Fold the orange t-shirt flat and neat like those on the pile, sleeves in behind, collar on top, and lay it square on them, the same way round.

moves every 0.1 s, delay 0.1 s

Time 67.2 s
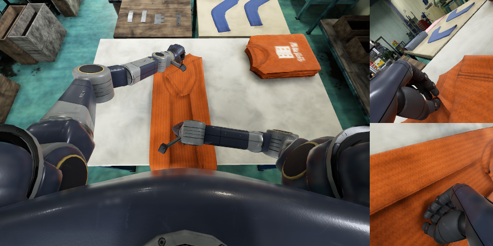C569 R501660288516595474451530582004t515537624i521556625m504556625r488557622l472559609e583619276 L497660409517591537460541418004t515462625i521443626m504443625r487443622l472441609e438588312 E500569

Ri501506502
L503502499t503506501
L507502499
L510502498
L511502498
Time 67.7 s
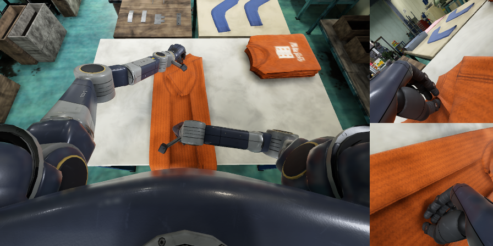C569 R501660288516595474451530582004t515537624i521557625m504556625r488557622l472559609e583619276 L499660409517591537460541418005t515463624i521443626m504443625r487443622l472441609e439588313 E500569

Ri501506502 L511502498
L510502498
Rm501501500 L508502498
L507502498
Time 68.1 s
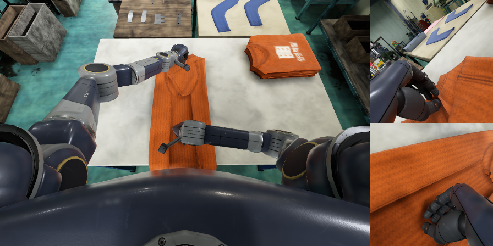C569 R501660288516595474451530582004t515537624i521557625m504556625r488557622l472559609e583619276 L502660409517591537460541418005t515463624i521443626m504443625r487443622l472441609e441588313 E500569

R500501500t500499500i500507502m501502501r500501500l500501500 L506501498t502506502i500499500m500499500r500499500l500499500
R500498500501501501500m500502501 L504500499499500500500
R501493501502501502500t500497500i500509502m500504501r500503500l500503500 L503497499498499500500t502508501i500497500m500497500r500497500l500497500
R503484503503501502500m499502500 L503491499497499501500t502508501m500497500
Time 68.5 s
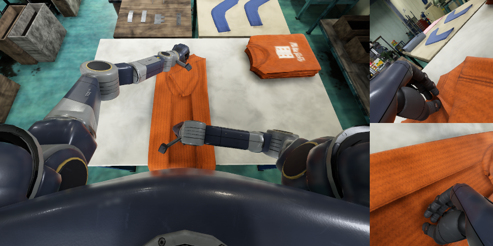C569 R501660288515596475451530582006t515537624i521559626m505558626r488558622l472560609e583619276 L503660409517592536460540418006t515464625i521443626m504443625r487442622l472440609e443587314 E500569

R504477505504501502500t500497500i500502499m499503499r500503500l500503500 L502486499496499502500t502509500i500496500m500496500r500496500l500496500
R505474506504502502500i500497498 L499482499497498502500t500502499m500497500
R505477507504502502500t500497500i500498498m500503500r500503500l500503500 L498482498497498501500t498500499i500495500m500496500r500496500l500496500
R505485509503501501500 L497486498496498501500t498498499r500497500
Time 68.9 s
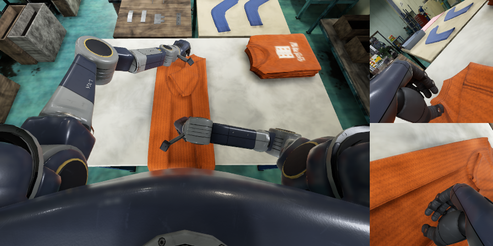C569 R502651290512597479452524585014t515534624i521564626m504561625r488561622l472563609e584619276 L504655408515594532461535415019t517473625i521439626m504439625r487438622l472436609e445574318 E500569

R506492512503502501500t500496500i500502500m500503500r500504500l500504500 L497489500496498502500t498500500i500496500m500496500r500496500l501496500
R507495515503502501500m500502500 L496492500497498502500
R507496518502502501500t500496500i500503500m500503500r500503500l501503500 L494493499497498502500t500502500i500497500m500497500r500497500l500497500
R508497522502502501500 L491495498497498501500
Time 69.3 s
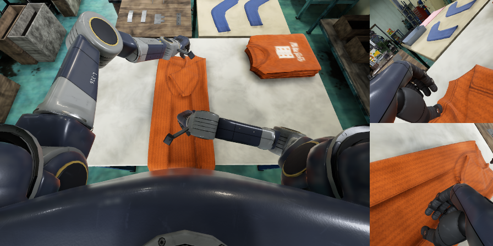C569 R505646297509598484454518587019t515530624i521564625m504564625r488565622l472567609e586617277 L502650408511596527463529412023t515472625i521434626m504434625r487434622l473432609e451562321 E500569

R509497525502502501500t500497500i500503500m500503500r500503500l500503500 L489495498497498501500t500503500i500497500m500497500r500497500l500497500
R510498528502502501500 L487496498496498502500
R510498531502503501500t500497500i500503500m500503500r500503500l500503500e508492505 L485496498496498502500t500503500i500497500m500497500r500497500l500497500e491497500
R511498533503503501500e506498508 L484496498496498501500e482503500
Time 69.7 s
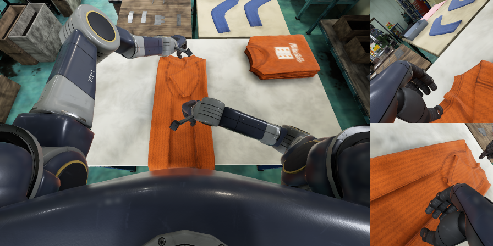C569 R509646308507599486456516589025t515527624i521567625m504567625r488568622l472570609e591615277 L498650408509597524466526410028t515475625i521431626m504432625r487431622l473429609e451559321 E500569

R512497535503502501500t500497500i500503500m500503500r500503500l500503500 L483498497495498501500t500503500i500497500m500497500r500497500l500497500e478505498
R512496537502502501500 L482495498496498501500e478504497
R512498538502502500500t500496500i500503500m500503500r500503500l500504500 L482497496497499501500t500503500i500498500m500497500r500497500l500497500e478507497
R512498539503502501500 L482497497497498501500e479509496
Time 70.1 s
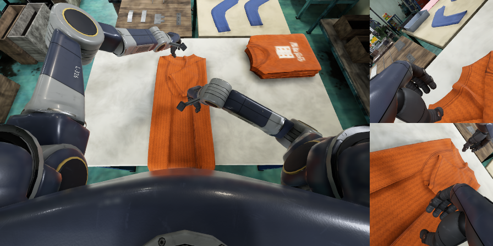C569 R514644326505599489460512591031t514524624i521570625m504570625r488571622l472573609e593612280 L490647408507598518468519407035t515478625i521428626m504428625r487428622l473426609e442558320 E500569

R512498540503502501500t501496500i500503500m500503500r500503500l500503500 L482497498497498502500t500503500i500497500m500497500r500497500l500497500e481512496
R512498541502503501500l500502500 L482497498497498502500e483512496
R511498542503503501500t500497500i500503500m500504500r500504500l500503500 L483497498497498501500t500503500i500497500m500497500r500497500l500497500
R511499541503502501500 L485498498497498501500
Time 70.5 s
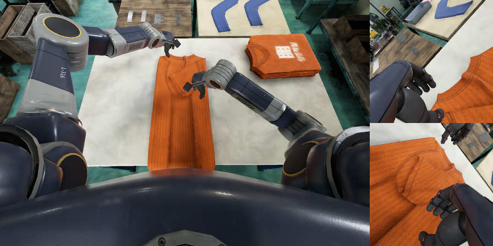C569 R519643342504600491463509592038t515520624i521573625m504573625r488574622l472576609e594608285 L482646408504599514470515406040t515480625i521426626m504425626r487425622l472423609e434562318 E500569

R510499540503502501500t500497500i500504500m500503500r500503500l500503500 L486498498497498501500t500503500i500497500m500497500r500498500l500497500
R509498540503502501500m500502500e497488517 L488498498497498501500
R509498539503502501500t500497500i500503500m500503500r500503500l500503500e496487517 L490499498497498501500t500504500i500497500m500497500r500497500l500497500
R508498537503503501500e494489516 L492499499496498501500
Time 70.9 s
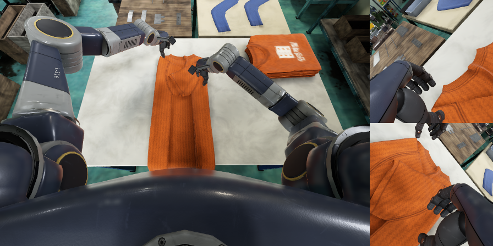C569 R523643361502600495465506594044t515517624i521577625m504577625r488577622l472579609e593603292 L476645407503600509473510404046t515483625i521423626m504422626r487422622l472420609e430562317 E500569

R507499535503503501500t500496500i500503500m500503500r500504500l500503500e492490515 L494499499497498501500i500498500r500497500l500498500
R505499534503502501500 L497499498498499501500
R504499532502502501500t500497500i500503500m500503500r500503500l500503500 L498499498t501502500i500498500m500499500l500499500
R502499529502502501500 L498500499499500500500r500499500l500499500
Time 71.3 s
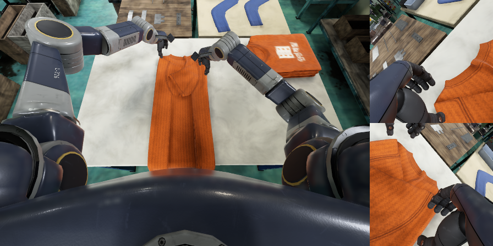C569 R526643378501600498469502595051t515514624i521580625m504580625r488581622l472582609e590599298 L473645407501600505475505403051t514486625i521420626m504420626r487419622l472418609e430562317 E500569

R501499526502502500500t500498500i499502500l500502500 L498501499i500498500m500498500r500498500l500498500
R500501524r500501500 L498501498499500500500t500501500
R500502524t500498500i500502500m500501500r500501500l500501500 L499501498t500502500i500498500m500498500l500498500
R500505523501501500500i500501500 L499502499499500500500
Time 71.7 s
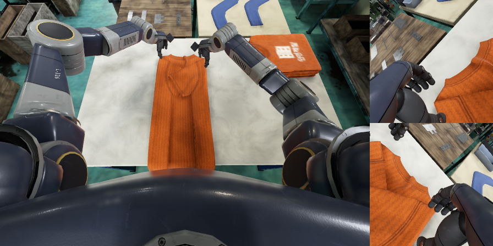C569 R526643390500600499471501596055t515512624i521582625m504582625r488583622l472585609e584595304 L473646407501600503475503403054t515487625i521418626m504419626r487418622l472416609e430564317 E500569

R500506522i500501500m500502500r500501500l500501500 L499503499499500501500t500502500m500498500r500498500
R499507521r500501500 L499503498499500501500
R499507520t500499500i500501500r500502500l501501500 L499503498t500502500i500499500m500498500l500499500
R498507519501501500500r500501500 L500503498499500500500
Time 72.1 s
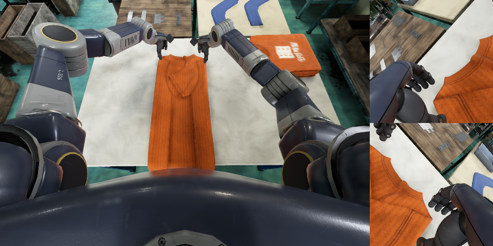C569 R526646402500600500472500596058t515510624i521583625m504584625r488584622l472586609e576591309 L472648407500600501475501403058t515490625i521417626m504417626r487416622l472414609e431565317 E500569

R498506517 L500502498i500499500
R499503509 L500501498
hold
hold
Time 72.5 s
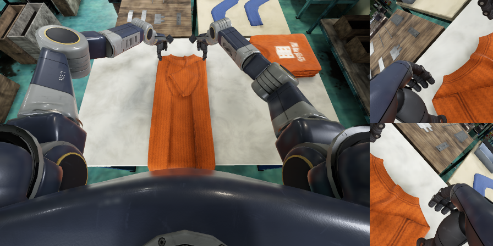C569 R525649408500600500473500596059t515510624i521584625m504584625r488585622l473587609e568588313 L472649407500600500475500403060t515491625i521416626m504416626r487416622l472413609e432566317 E500569

hold
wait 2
L500498498
hold
hold
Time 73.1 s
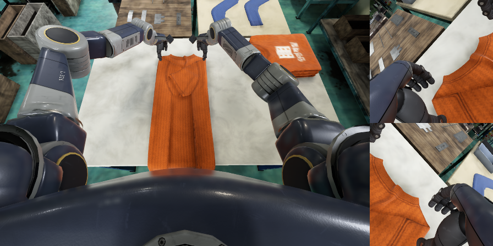C569 R525649408500600500473500596059t515510624i521584625m504584625r488585622l473587609e568588313 L472649407500600500475500403060t515491625i521416626m504416626r487416622l472413609e432566317 E500569

hold
R501500496 L501500496
R501502494 L501502494
R500504491e505502498 L500503493
R500504489 L499505492
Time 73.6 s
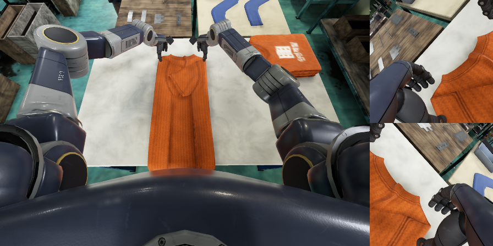C569 R526649407500600500473500596059t515510624i521584625m504584625r488585622l473587609e569589312 L472650406500600500475500403060t515491625i521416626m504416626r487416622l472413609e431566317 E500569

R501506489 L499507492
R500508490 L500508491
R500509491 L500509492
R500510491 L500510493
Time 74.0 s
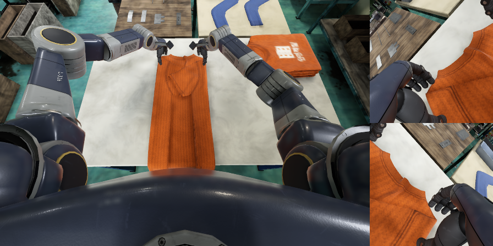C569 R526653403500600500473500596059t515510624i521584625m504584625r488585622l473587609e573592310 L472653403500600500475500403060t515491625i521416626m504416626r487416622l472413609e430566317 E500569

R500510493 L499510495
R501510495 L499510496
R501509497 L500509497
R500509498 L501508497
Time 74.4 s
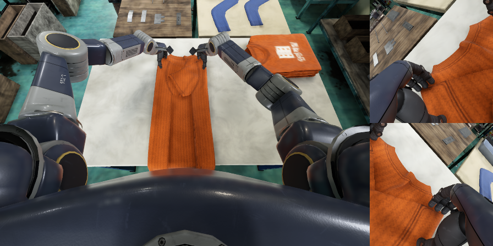C569 R526658401500600500473500596059t515510624i521584625m504584625r488585622l473587609e573594308 L471658402500600500475500403060t515491625i521416626m504416626r487416622l472413609e430569316 E500569

R500507498 L501505498
R500505498 L500503498
L500502498e505501501
Le505502502
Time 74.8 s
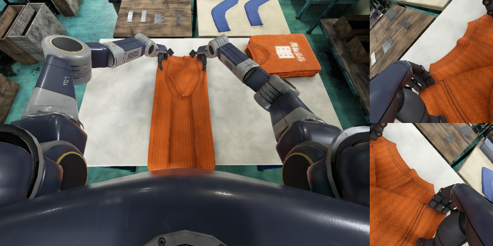C569 R526660401500600500473500596059t515510624i521584625m504584625r488585622l473587609e572595308 L472660402500600500475500403060t515491625i521416626m504416626r487416622l472413609e431571316 E500569

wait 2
Rt501499501m501501500 L500501498
Rt501501500i500499500m501500500r500496500l500496500 Lt501497500i500502500m500502500r500502500l501502500
Rt501506500i500497500m500498500r500494500l500494500 L500501497t501493500i500503500r500505500l501506500
R501502497t501512499i500494500m500497500 L500501496t501484498i499507499m500505499r500505500
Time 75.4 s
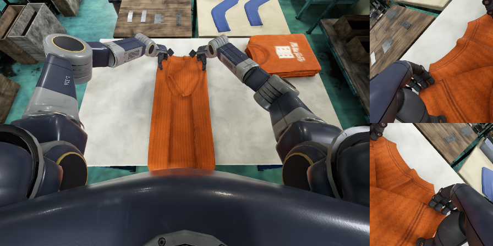C569 R526660401500600500473500596059t515510624i521584625m504584625r488583622l473584609e572595309 L472660402500600500475500403059t515491625i521417626m504416626r487416622l472415609e431571317 E500569

R501502496t501521497i500490499m500494499 L499501496t502474496i499513499m500508499r500505500l500504500
R501502496t502529494i500485498m500491498r500497500l500497500 L499501497t502471494i499515498m500510499r500505500l500504500
Rt501522495i500487498m500491499r500495500l500495500 L499501497t502480496i500512498m500510499r500508500l500507500
R501501497t501510498i500492499m500493500r500492500l500493500 L499500497t501492498m500507499r500508500l500508500
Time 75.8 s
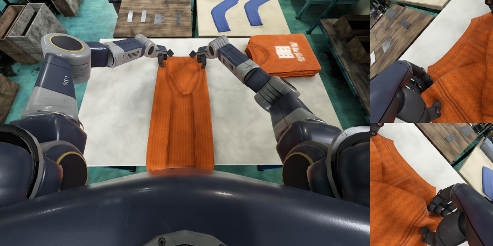C569 R526660400500600500473500596033t516528622i521574624m504578624r488579622l473580609e573596308 L472661401500600500475500403028t516469622i520429625m504424625r487422622l473420609e431570316 E500569

R501500496t499498502m500495501r500491500l500492500 L499499496t499503501i500501500m500503500r500504500l500504500
R501500496t499495503i500499501r500493500l500493500 L500499496t498512504i500496502m500499501r501500500l500499500
R501500496t499493503i500501501m500499501r500497500l500498500 L500499496t498517504i500493502m500497501r500497500l500497500
R501500496t499491502i500503501r500501500l500501500 Li501496501m500499501r500499500l500499500
